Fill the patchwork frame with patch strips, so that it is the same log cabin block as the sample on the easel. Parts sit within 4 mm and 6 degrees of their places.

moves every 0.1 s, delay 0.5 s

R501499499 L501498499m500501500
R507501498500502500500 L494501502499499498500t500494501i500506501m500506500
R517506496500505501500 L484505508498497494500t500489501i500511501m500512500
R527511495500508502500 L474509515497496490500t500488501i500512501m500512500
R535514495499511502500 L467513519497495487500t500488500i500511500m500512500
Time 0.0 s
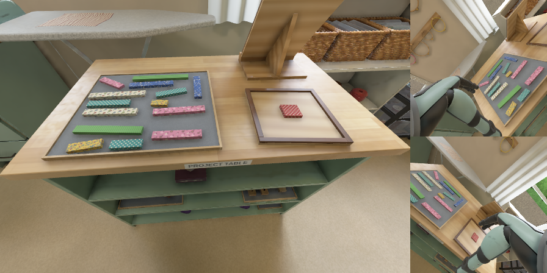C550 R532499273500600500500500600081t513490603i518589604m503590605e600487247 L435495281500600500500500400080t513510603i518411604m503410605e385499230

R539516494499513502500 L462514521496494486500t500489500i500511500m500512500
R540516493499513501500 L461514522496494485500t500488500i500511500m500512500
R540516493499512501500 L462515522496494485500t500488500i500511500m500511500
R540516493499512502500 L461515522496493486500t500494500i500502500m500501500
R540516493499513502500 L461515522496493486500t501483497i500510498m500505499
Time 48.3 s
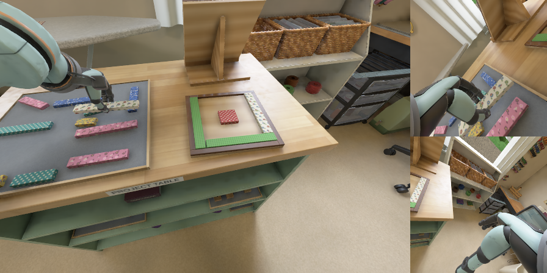C550 R587524265490599499557506582081t513490603i518589604m503590605e633516212 L443557322495600507515507401020t513477604i518445605m503444605e389524256

L551501516503501501500
L551502516503501501500
L550503515503501500500
L546504514503501500500
L540505512503501500500
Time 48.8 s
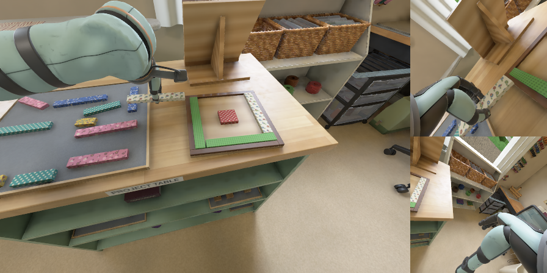C550 R587524265490599499557506582081t513490603i518589604m503590605e633516212 L474558333492599511514512402020t513477604i518445605m503444605e412524274

L532505510503501500500
L524505508
L516504505
L509503503501500500500
L503501501
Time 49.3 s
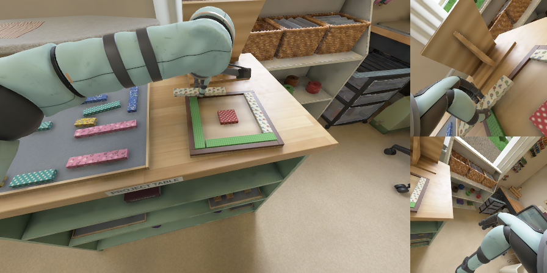C550 R587524265490599499557506582081t513490603i518589604m503590605e632516212 L503560342490598515512516402020t513477604i518445605m503444605e441526281

hold
L499499499
hold
hold
hold
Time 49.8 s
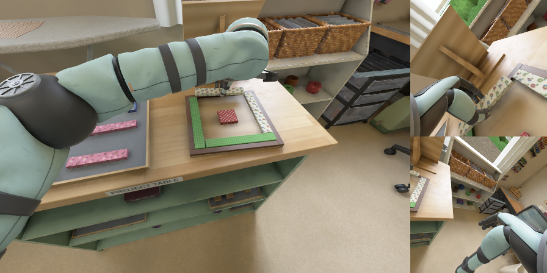C550 R586524265490599499557506582081t513490603i518589604m503590605e632516212 L515563346489598517512518402020t513477604i518445605m503444605e456529281

hold
hold
L497498498
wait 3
L500504499501501501500
L502509498
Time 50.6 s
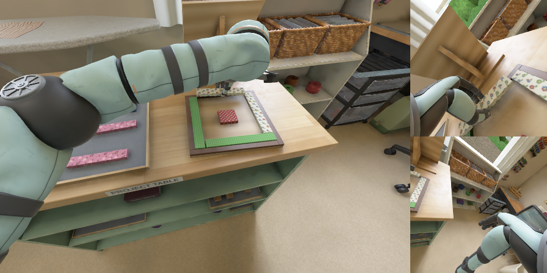C550 R586524265490599499557506582081t513490603i518589604m503590605e632516212 L516563346489598518512519402020t513477604i518445605m503444605e456529281

L502507499
L502504499t500493499i499505499
L500503499501500496500t500498500i500502500m500501500
L498503499502500492500t500501500i500499500m500499500
L497501500501500494500t500501500i500498500m500498500
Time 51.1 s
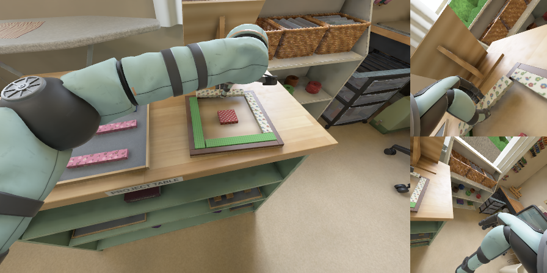C550 R586524265490599499557506582081t513490603i518589604m503590605e632516212 L516564346489598518511519403020t513477604i518445605m503444605e456530281

Lt500501500i500498500m500498500
L499498502t500502500i500497500m500497500
L499498503
Lm500498500
L499497499
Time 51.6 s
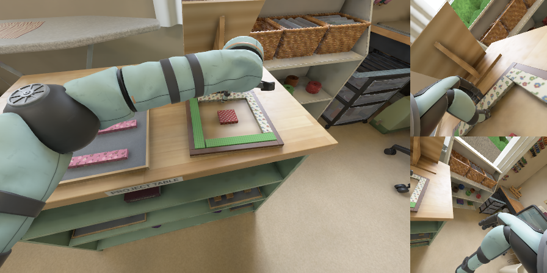C550 R586524265490599499557506582081t513490603i518589604m503590605e632516212 L517568347495598520512520403022t513479604i518444605m503444605e454532282

L499497498m500499500
Lt501499499
hold
hold
hold
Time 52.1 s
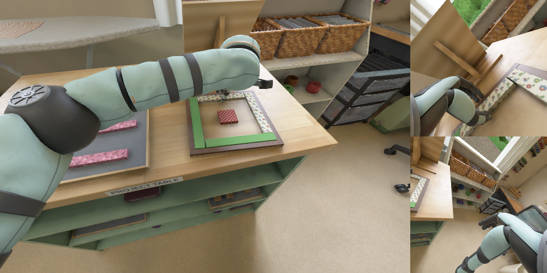C550 R586524265490599499557506582081t513490603i518589604m503590605e632516212 L517568348496598520512520403028t512482604i518441605m503440605e454533282

L499490499
L497481499
L489481498t500500501
L478484497499500500500t500501501e481491500
L463486497498499499500i500499500
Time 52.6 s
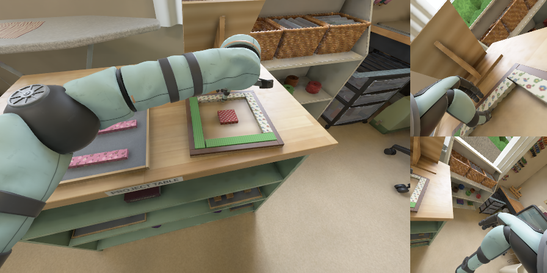C550 R586524265490599499557506582081t513490603i518589604m503590605e632516212 L517568348496598520512520403028t513481604i518440605m503440605e454532282

L452489496497498499500
L446492496496498499500
L443493497497498500500
L443495497497498500500
L443496497496498499500
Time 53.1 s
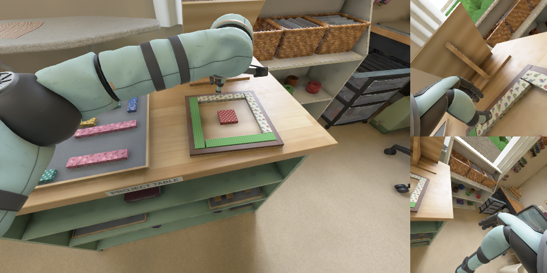C550 R586524265490599499557506582081t513490603i518589604m503590605e632516212 L510561348496598519512519403028t513481604i518440605m503439605e449529282

L442497497496498499500
L442498497496498500500e462501483
L443499498497498500500e466499482
L443499498497498499500
L443499498497498499500
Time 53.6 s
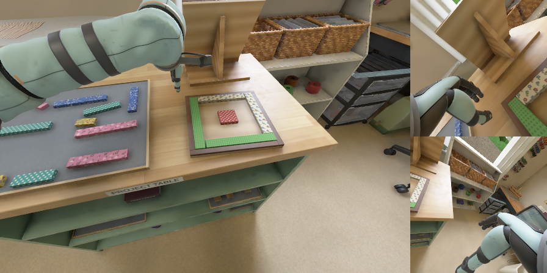C550 R587524265490599499557506582081t513490603i518589604m503590605e633516212 L480558346497599514516514402029t513482604i518440605m503439605e424527279

L443500498497498500500
L443501498497498500500
L444502498497498499500
L449502498497498499500
L455503498497498500500
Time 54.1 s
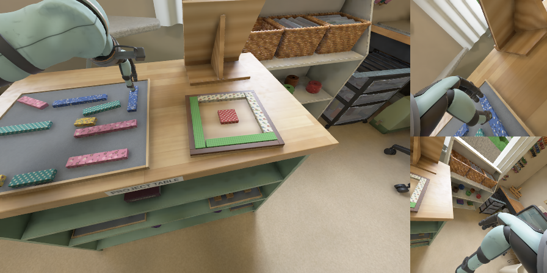C550 R587523265490599499557506582081t513490603i518589604m503590605e633516212 L449557345498600508519508402029t513482604i518440605m503439605e402527268

L463504498498499500500
L471505498499499500500
L480505498499499500500
L488503498
L495501499
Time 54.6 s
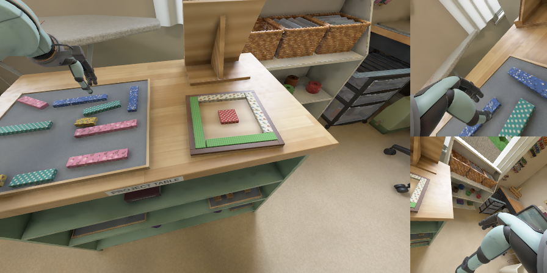C550 R587523265490599499557506582081t513490603i518589604m503590605e633516212 L419559345500600502523502403029t513482604i518440605m503439605e389528257

hold
hold
hold
hold
hold
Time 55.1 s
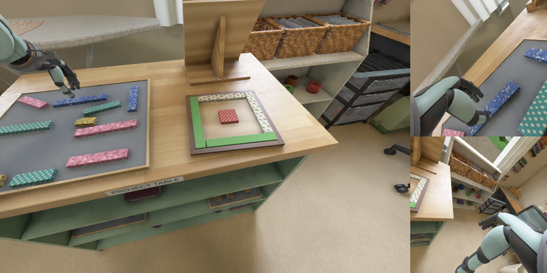C550 R587523265490599499557506582081t513490603i518589604m503590605e633516212 L407562344500600500524500403029t513482604i518440605m503439605e385529252

L502499499
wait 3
L500506498t500499500i500501500m500501500
L500513498
L500514499
L500510499t499498500i500502500m500503500
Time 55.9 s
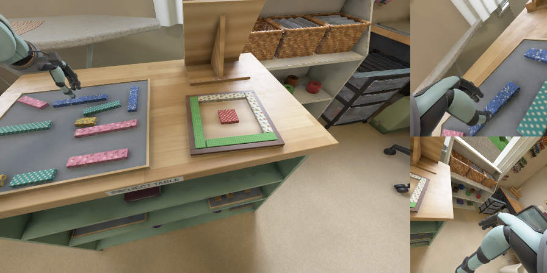C550 R587523265490599499557506582081t513490603i518589604m503590605e633516212 L407562344500600500524500403029t513482604i518440605m503439605e385530253

L500506499t499495500i500505500m500505500
L500502499m500505500
Lt500496500i500505500m500505500
Lt500499500i499501500m500501500
Lt501494499i499503499m500502499
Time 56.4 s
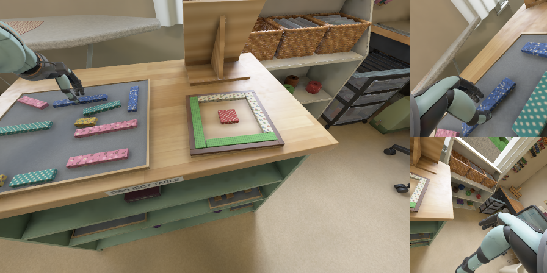C550 R587523265490599499557506582081t513490603i518589604m503590605e633516212 L407568344500600500524500403028t513481604i518440605m503440605e385531252

Lt501490497i499505498m500502498
Lt501488497i500506498m500503498
Lt501488497i500507498m500504499
L500493499t501489497m500505499
L500482499
L505476497500503500500
L515479495499508500500e505492505
L529484494498515500500
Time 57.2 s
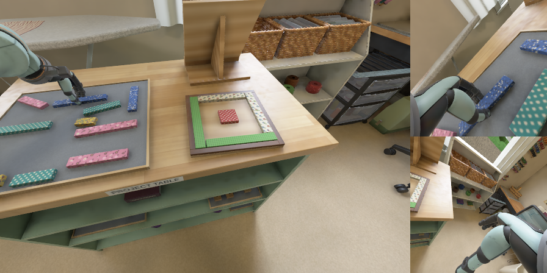C550 R587523265490599499557506582081t513490603i518589604m503590605e633516212 L407569344500600500524500403020t513477604i517444605m503444605e385532252

L542487491497521501500
L550491489496525501500
L555492489496527501500
L557494489497527502500
L557496488497527502500
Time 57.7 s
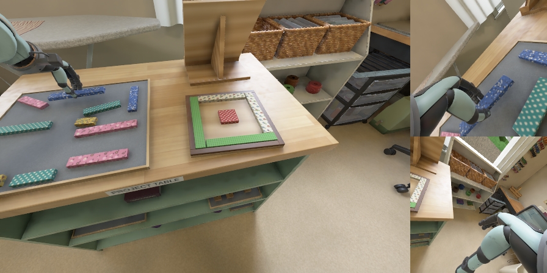C550 R587523265490599499557506582081t513490603i518589604m503590605e633516212 L410562343500600499518499402020t513477604i518444605m503444605e385529253

L557498488497527502500
L557500488497528502500
L557500488497528502500
L557501488498527503500
L557502487498527503500
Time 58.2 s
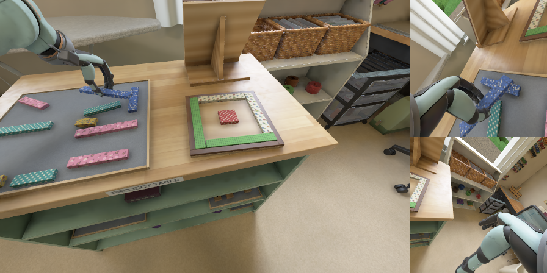C550 R587524265490599499557506582081t513490603i518589604m503590605e633516212 L438558338495600494472493404020t513477604i518444605m503444605e391529259

L556502487499527503500
L553503488500526503500t500490497
L549503488500524503500
L541504489500520503500
L532505491500516502500
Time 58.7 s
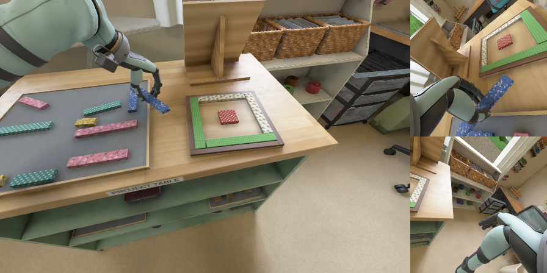C550 R587524265490599499557506582081t513490603i518589604m503590605e633516212 L469558332486599494428485432020t513477604i518444605m503444605e406531272

L523505494500512501500
L514504496500508500500
L507502497501505500500
L502500498
hold
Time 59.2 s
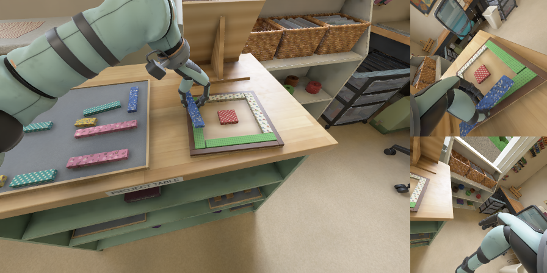C550 R587524265490599499557506582081t513490603i518589604m503590605e632516212 L497561326477597501406479472020t512477604i518445605m503445605e427533280

hold
hold
hold
L498499499
hold
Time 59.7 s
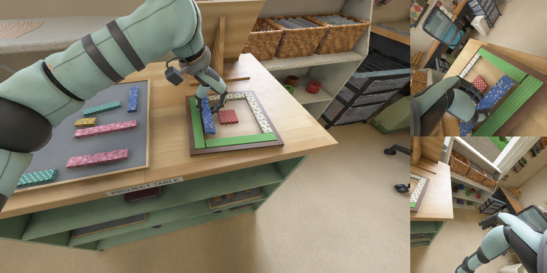C550 R586524265490599499557506582081t513490603i518589604m503590605e632516212 L505563324477597505404477486020t512477604i518445605m503445605e434534282

L498498499
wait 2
L501504498500501500500
L502509497501502500500
L501507497
L499503497t499492498i500505499m500503499
L498502498496500499500t500497500i500502500m500501500
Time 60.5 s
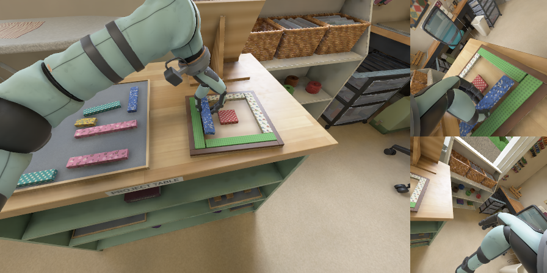C550 R587524265490599499557506582081t513490603i518589604m503590605e632516212 L504563324477597505404478485020t512477604i518445605m503445605e434535282

L498502499492500499500t500501500i500499500m500499500
L499501500494500499500i500499500m500499500
L498500499t500502500i500498500m500498500
L495499498t500502500i500497500m500497500
L493498498t500503500
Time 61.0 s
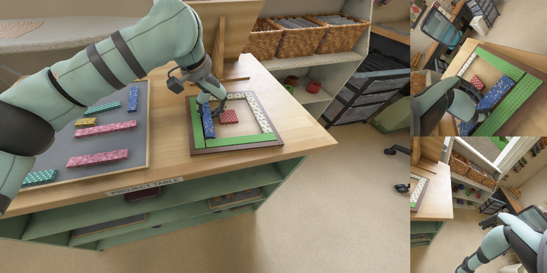C550 R587524265490599499557506582081t513490603i518589604m503590605e632516212 L505567324477597506403478487020t512477604i518445605m503444605e433537282

L496497499m500497500
L500497499
hold
Lt501500500
Li500499500
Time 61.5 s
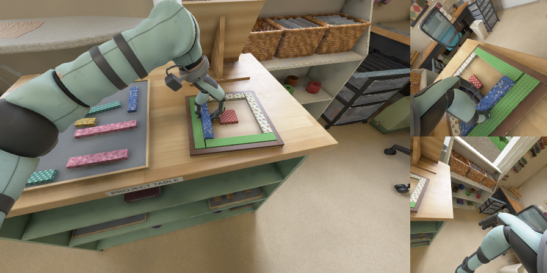C550 R587524265490599499557506582081t513490603i518589604m503590605e632516212 L504568323478597499403478489025t512480604i518442605m503442606e434538282

hold
L499497499
L499491499
L498484500
L490481502500500499500
L479482506500499497500
L465486513500498496500
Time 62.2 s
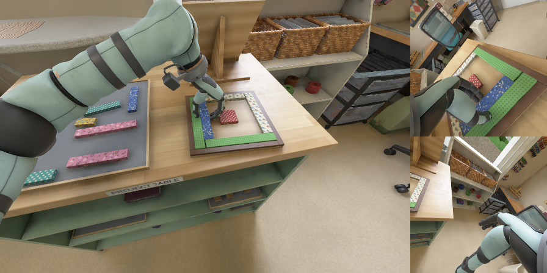C550 R587524265490599499557506582081t513490603i518589604m503590605e632516212 L504568323478597499403478489030t513482604i518440605m503439606e434537282

L454491518500497495500
L448495520501497494500
L446497521501497494500
L445499521501498495500
L446501521501498495500
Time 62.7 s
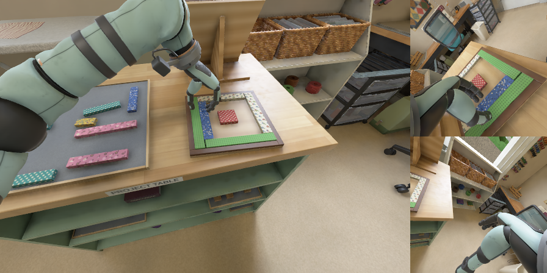C550 R586524265490599499557506582081t513490603i518589604m503590605e632516212 L499561325480598498403480488030t513482604i518439605m503439606e431534281

L450502519501497495500
L455502516501497496500
L463503513501498497500
L472504510501499497500
L481504506
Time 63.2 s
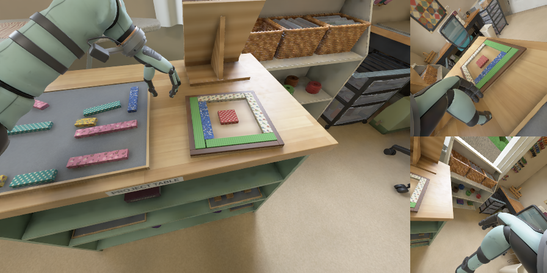C550 R587524265490599499557506582081t513490603i518589604m503590605e633516212 L472559337491600499402491483030t513482604i518439605m503439606e417536277

L489503502500499500500
L495501500
hold
L500499499501500500500
hold
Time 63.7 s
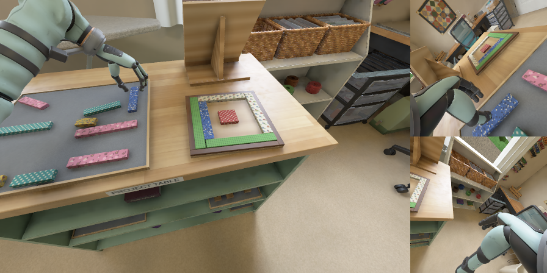C550 R587524265490599499557506582081t513490603i518589604m503590605e633516212 L450561346500600500402500479030t513482604i518439605m503439606e413538276

hold
L500498498
hold
hold
hold
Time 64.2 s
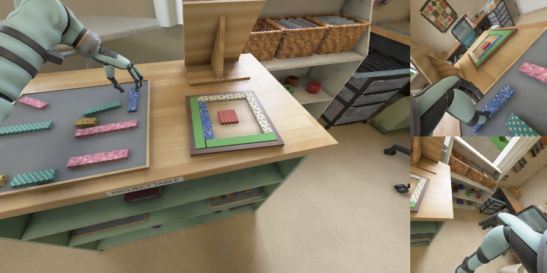C550 R587524265490599499557506582081t513490603i518589604m503590605e633516212 L447562347500600500402500479030t513482604i518439605m503439606e413538276

L501498497
hold
L500499498
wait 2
L499506499t500499500i500501500m501501500
L498514499e500505500
L499514499
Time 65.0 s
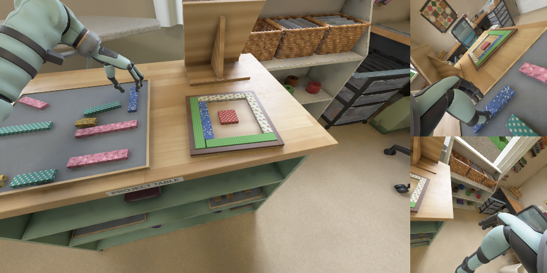C550 R587524265490599499557506582081t513490603i518589604m503590605e633516212 L447562347500600500402500479030t513482604i518439605m503439606e413538276

L499510498t500498500i500503500m500503500
L500506498t500496500i500505500m500506500
Lt500496500i500505500
L500500498t500496500i500505500m500506499
Lt500499500i500501500m500501499
Lt500495499i500503499m500502499
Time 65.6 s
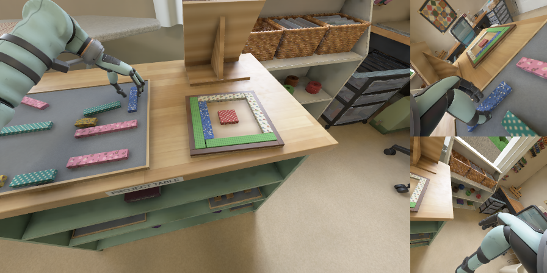C550 R587524265490599499557506582081t513490603i518589604m503590605e633516212 L447567347500600500402500479028t513481604i518440605m504440606e412540275

Lt501491498i500505498m500503499
L499497499t501489497i500507498m500504499
L499487499
L501478498500499500500t501489497m500505498
L508479495500495501500i499507498
L515484491500490502500
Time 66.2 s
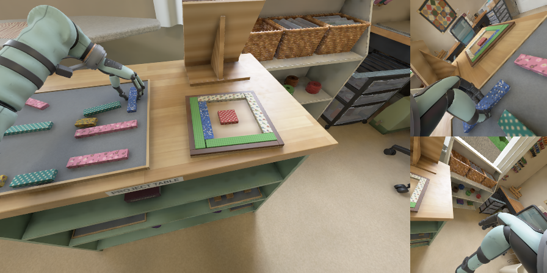C550 R587524265490599499557506582081t513490603i518589604m503590605e633516212 L447569347500600500402500479021t513478605i518445605m504444605e411541275

L524489488500485502500
L533491485500482502500
L538493482500480503500
L540494481500479503500
L540495481500478502500
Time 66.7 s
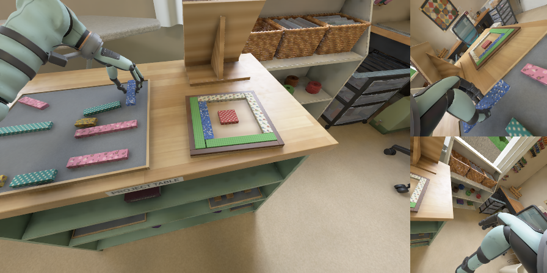C550 R587524265490599499557506582081t513490603i518589604m503590605e633516212 L449562346499600500404499473020t513477604i518445605m504445605e412538275

L540496482499478502500
L540497482498479503500
L540498481498479503500
L540498481499478502500
L539499481498478502500
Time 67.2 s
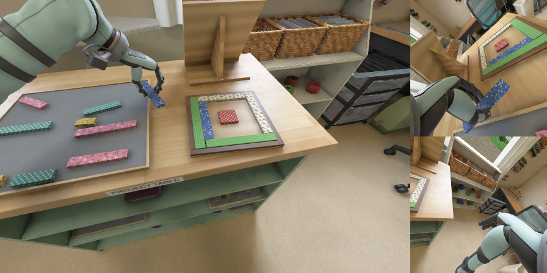C550 R587524265490599499557506582081t513490603i518589604m503590605e633516212 L466559339493600499418493444020t513478604i518445605m504445605e407535272

L539500481497478502500
L538500481498478502500
L538500480498479502500
L537501480497479502500
L535501482497480501500
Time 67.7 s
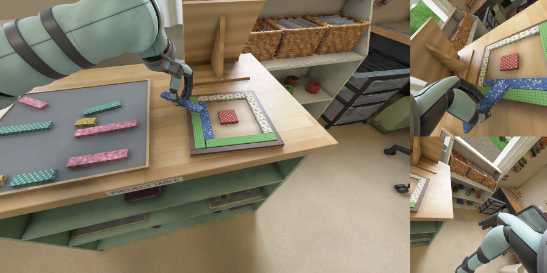C550 R587524265490599499557506582081t513490603i518589604m503590605e633516212 L490559328489599492452487413020t513478604i518445605m504445605e417527276

L531502484498482501500
L525503487498485501500
L519504490499489500500
L512504493499493500500
L506502496500495500500
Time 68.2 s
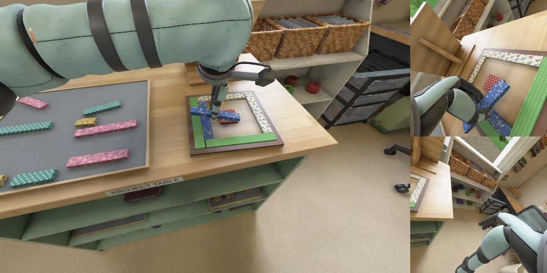C550 R587524265490599499557506582081t513490603i518589604m503590605e632516212 L512560317490598482491481402020t513477604i518445605m504445605e440516279

L503501497
L500500499500499499500
hold
L499498499
hold
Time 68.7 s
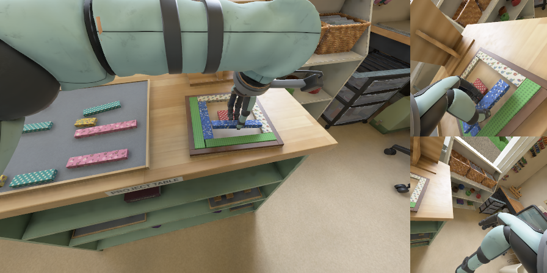C550 R586524265490599499557506582081t513490603i518589604m503590605e632516212 L523563312493597477514478403020t513477604i518445605m504445605e456512277

hold
hold
Lt500490497m500504499
L498498499
L498498500
L498499500
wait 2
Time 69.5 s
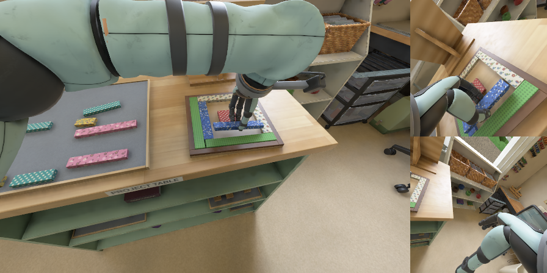C550 R586524265490599499557506582081t513490603i518589604m503590605e632516212 L524563312494597477515478404020t513477604i518445605m504445605e458512277

hold
L500504498500501500500
L501509498500502500500
L501508499501502500500
L501504499501501499500t500492498i500505499m500503499
L500502498501500495500t500497500i500502500m500501500
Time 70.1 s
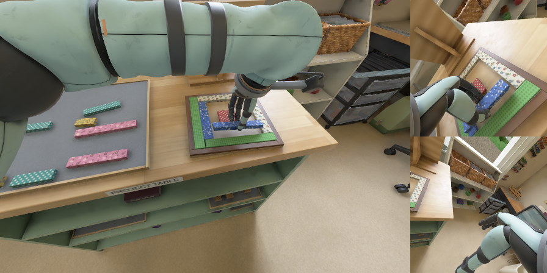C550 R586524265490599499557506582081t513490603i518589604m503590605e632516212 L523563312494597477515478404020t513478604i518445605m503445605e457512277

L498502497501500491500t500501500i500499500m500499500
L498500497501500493500t500501500i500499500m500499500
L498499498t500502500i500498500m500498500
L500499496t500502500i500497500m500497500
L500498494t500503500
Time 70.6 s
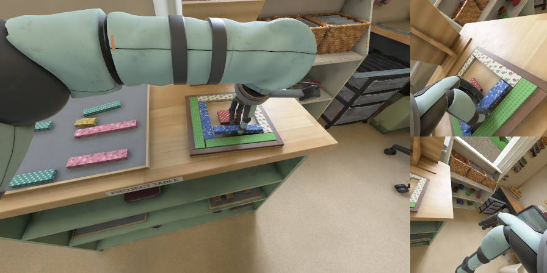C550 R586524265490599499557506582081t513490603i518589604m503590605e632516212 L524567312494597477513478403020t513478604i518445605m503445605e457514278

Lt500501500i500497500m500496500
L499497499
hold
hold
Lm500500499
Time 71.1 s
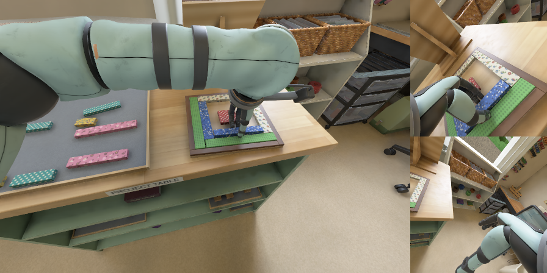C550 R586524265490599499557506582081t513490603i518589604m503590605e632516212 L524568311502598479511479403025t512480604i518443605m503443606e453515279

Lt500501500
L499497499
L499490499
L497483499
L489482497
L479484494502499500500
L466487491503499500500
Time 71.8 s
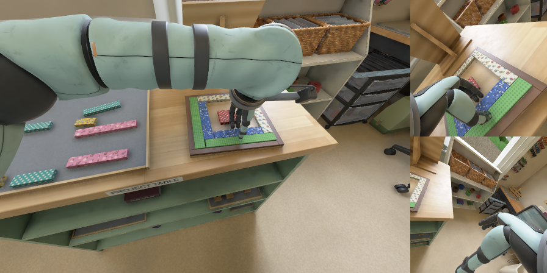C550 R586524265490599499557506582081t513490603i518589604m503590605e632516212 L524568310502598478511478403029t512481604i518440605m503439605e453515279

L455489489503499500500
L448493488503498501500
L446496487503498501500
L445497487503498501500
L445498488503498501500
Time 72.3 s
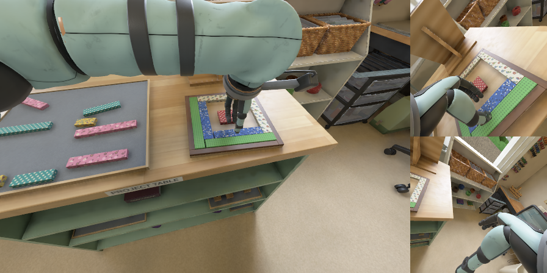C550 R586524265490599499557506582081t513490603i518589604m503590605e632516212 L520561310502598480512480403030t512482604i518440605m503439605e448510277

L445499488504498502500
L445500486504498502500
L445500485503498501500
L446501485503498501500
L450502486503498502500
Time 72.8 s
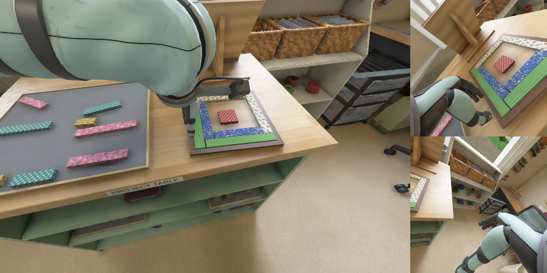C550 R587524265490599499557506582081t513490603i518589604m503590605e632516212 L493558304503599487514487402030t512482604i518440605m503439605e421506271

L456503487503499502500
L464504489502499501500
L472504492501499501500
L481503495501499501500
L489503496
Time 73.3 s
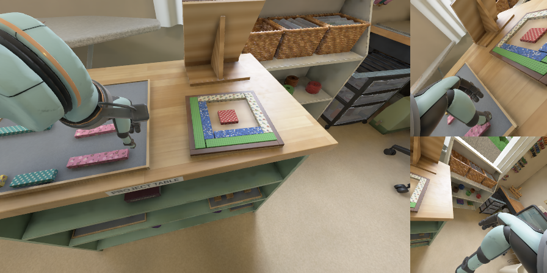C550 R587524265490599499557506582081t513490603i518589604m503590605e633516212 L463559297502600495518495402030t512482604i518440605m503439605e394509255

L494501498
L498500499
hold
hold
hold
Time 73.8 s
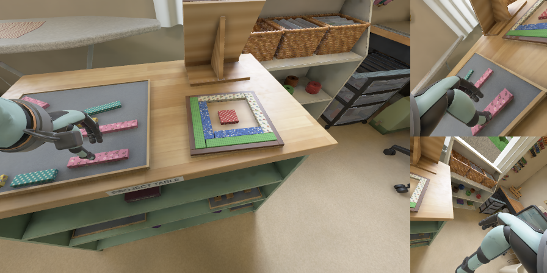C550 R587524266490599499557506582081t513490603i518589604m503590605e633516212 L445562293501600500519500402030t512482604i518440605m503439605e381514239

hold
hold
hold
L501498499
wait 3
L499507498t501499500i500502500
L499514498t501494499i500505499m500501500
